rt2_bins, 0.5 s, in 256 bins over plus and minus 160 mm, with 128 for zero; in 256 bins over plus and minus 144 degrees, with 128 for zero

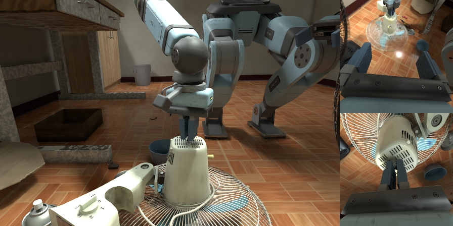R 597 -343 282, 0 0 -100, -40 -92 0, 8. L 420 27 488, 32 -85 -42, -93 -36 3, 94. Camera 1040 -376 471, -95 -2 -30, -2 100 -2

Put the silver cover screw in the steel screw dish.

0 128 128 129 128 128 155 255 128 128 128 128 128 128 0
